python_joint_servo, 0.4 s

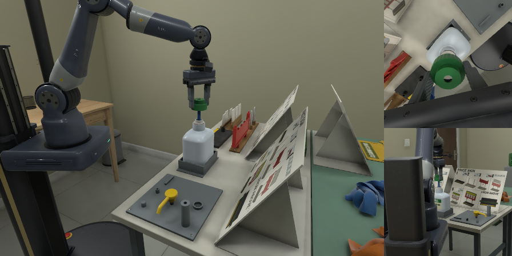R joints -2 36 69 0 75 -124, 566 20 255, 0 1 -100, -81 -59 0, 57. Torso joints 549. Camera 558 -749 450, -2 93 -35, 100 2 0
arm.servo_j([-0.035, 0.629, 1.207, 0.008, 1.309, -2.167])
arm.gripper.move(0.057)
torso.move(0.549)

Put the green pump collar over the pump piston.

arm.servo_j([-0.032, 0.661, 1.254, 0.008, 1.230, -2.170])
arm.gripper.move(0.047)
